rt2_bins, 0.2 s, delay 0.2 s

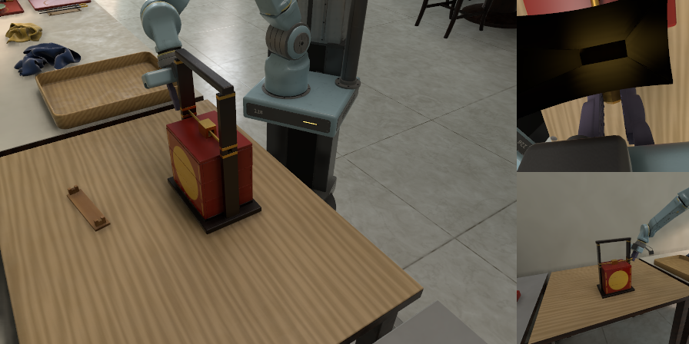R 571 -64 195, 26 39 -88, 84 -55 0, 15. Base. Camera 1318 463 676, -72 -33 -61, -41 91 0

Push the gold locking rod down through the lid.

0 129 131 128 128 128 128 255 128 128 128
